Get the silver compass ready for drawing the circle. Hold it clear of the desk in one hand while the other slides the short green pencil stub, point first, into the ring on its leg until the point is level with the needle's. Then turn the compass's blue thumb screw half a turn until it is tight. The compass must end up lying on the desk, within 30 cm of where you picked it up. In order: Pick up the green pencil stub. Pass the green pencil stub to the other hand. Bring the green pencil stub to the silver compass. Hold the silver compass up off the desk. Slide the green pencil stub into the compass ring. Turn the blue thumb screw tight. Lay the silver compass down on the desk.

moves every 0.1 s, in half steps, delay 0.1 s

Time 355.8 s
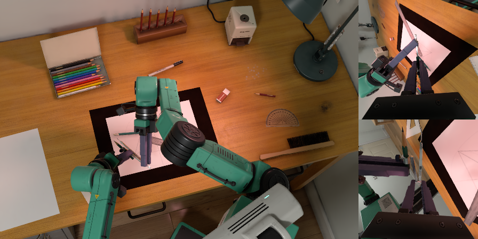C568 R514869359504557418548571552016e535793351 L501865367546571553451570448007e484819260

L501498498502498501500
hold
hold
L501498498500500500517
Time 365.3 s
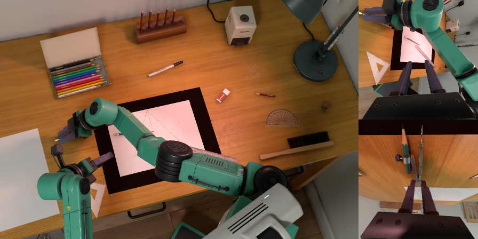C568 R445893387441580490517500402016e531815346 L485847356547570553563431536035e484821257

R504506497500500500500
hold
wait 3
L502500501
hold
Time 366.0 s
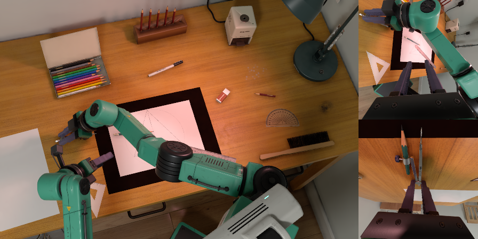C568 R445895386440580490517500401016e532816346 L485847356547570553563431536035e484821257

hold
hold
R504498497500500500514
L503498499
hold
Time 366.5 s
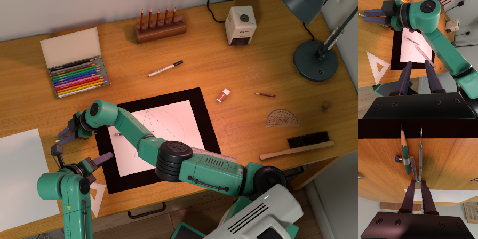C568 R445895387440580490517500401018e532816346 L485847357547570553563431536035e484821257

hold
R504494497
R504486497
R503474499
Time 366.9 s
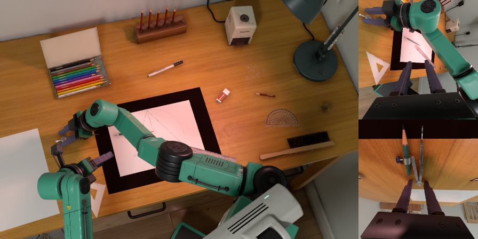C568 R445894387441580490517500401030e531816346 L485847357547570553563431536035e484821257

R503462499
R510452503
R523446512
R536442522
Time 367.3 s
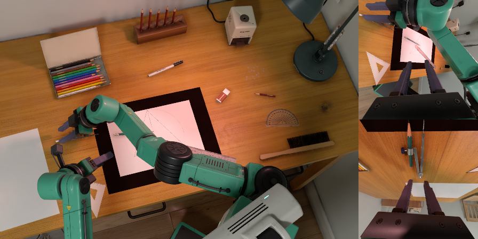C568 R446886387440580490517500401030e530811344 L485847357547570553563431536035e484821257

R547444535
R557446542
R561446544
R556450539
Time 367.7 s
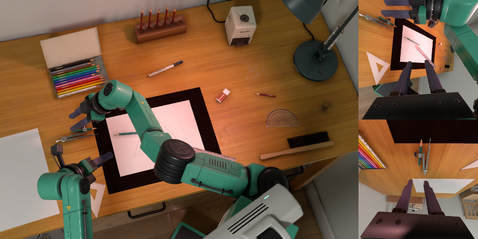C568 R456875395440580490517501401030e530802342 L485847357547570553563431536035e484821257

R547460532
R532474521
R515486510
hold
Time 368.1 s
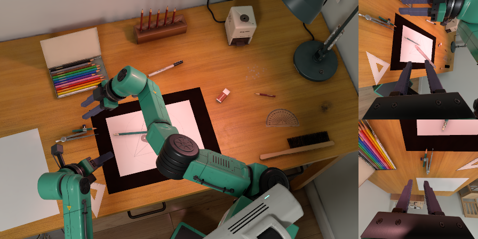C568 R464867401440580490517500401030e532796343 L485847357547570553563431536035e484821257

hold
hold
L504498497
hold
hold
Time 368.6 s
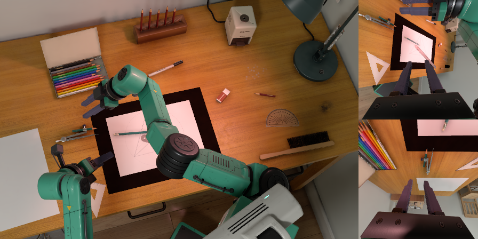C568 R464867401441580490517500402030e532796343 L485847357547570553563431536035e484821257

hold
hold
hold
hold
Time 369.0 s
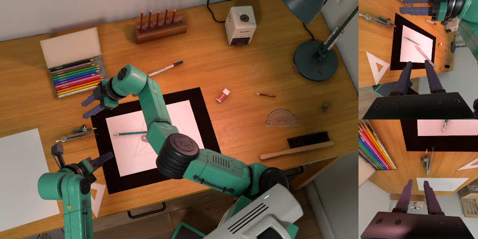C568 R464867401441580490517500402030e532796343 L485847357547570553563431536035e484821257

hold
hold
hold
hold
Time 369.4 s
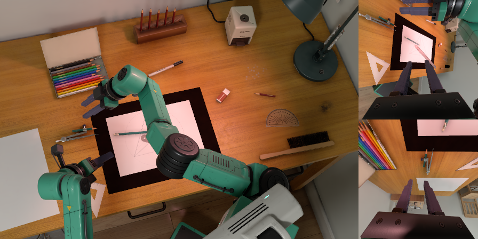C568 R464867401441580490517500402030e532796343 L485847357547570553563431536035e484821257

done
